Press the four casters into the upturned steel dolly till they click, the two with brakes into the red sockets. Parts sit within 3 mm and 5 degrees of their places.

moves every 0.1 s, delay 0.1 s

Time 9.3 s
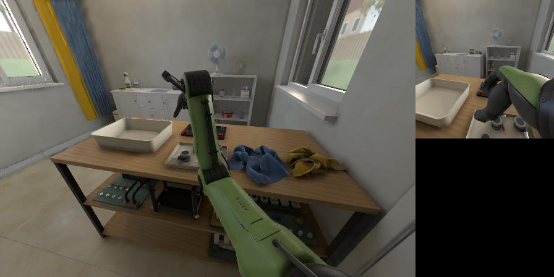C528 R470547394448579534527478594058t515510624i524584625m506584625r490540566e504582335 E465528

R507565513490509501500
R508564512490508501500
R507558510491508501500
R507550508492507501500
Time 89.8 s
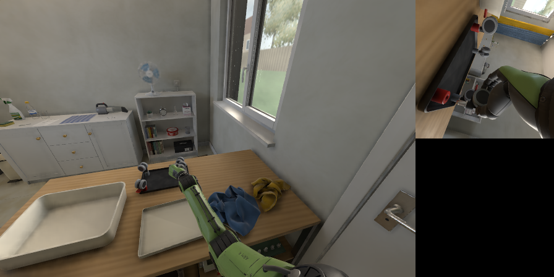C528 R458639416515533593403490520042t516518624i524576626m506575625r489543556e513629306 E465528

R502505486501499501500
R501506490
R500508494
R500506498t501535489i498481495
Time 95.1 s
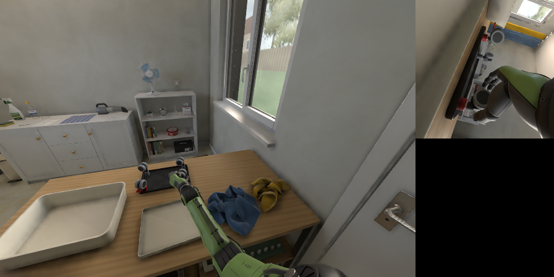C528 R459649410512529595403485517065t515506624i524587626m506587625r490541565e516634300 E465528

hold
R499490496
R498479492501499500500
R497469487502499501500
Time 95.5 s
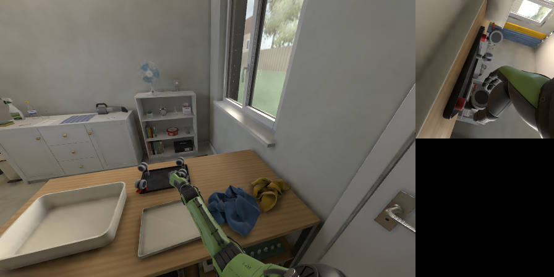C528 R459646409511529595402485516065t515506624i524587626m506587625r490540566e516634299 E465528

R498464483503499502500
R502457478506498504500
R506454473510498505500
R509455471512497505500
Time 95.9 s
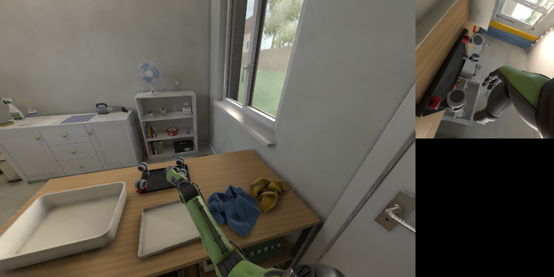C528 R458630402508524597403480513065t515506624i524587626m506587625r490540566e518637295 E465528

R510460473511498505500
R509470479508498504500
R507479486506499503500
R504489493
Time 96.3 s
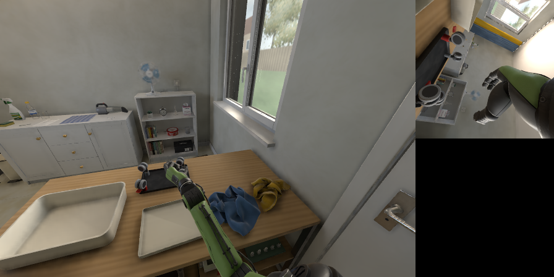C528 R462615392504511599404473507065t515506624i524587626m506587625r490540566e524641289 E465528

hold
hold
hold
hold
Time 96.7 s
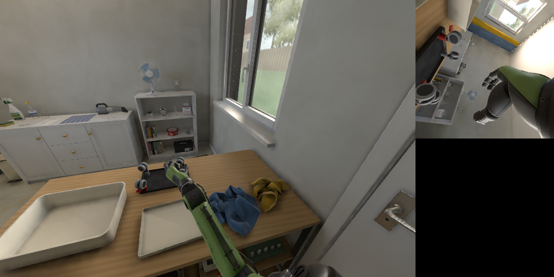C528 R463613390504509600404472506065t515506624i524587626m506587625r490540566e525641288 E465528

hold
hold
hold
hold
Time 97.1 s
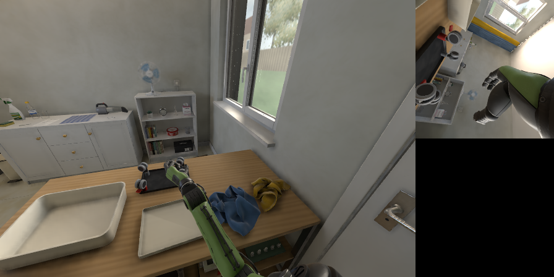C528 R463613391504509600404472506065t515506624i524587626m506587625r490540566e525641288 E465528

hold
hold
hold
hold
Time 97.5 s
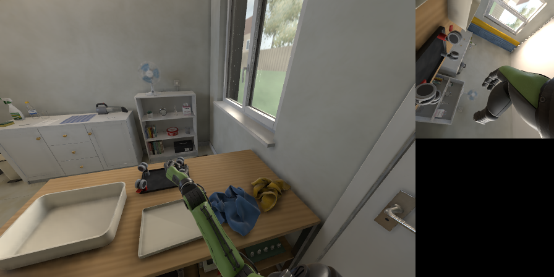C528 R463613391504509600404472506065t515506624i524587626m506587625r490540566e525641288 E465528

done
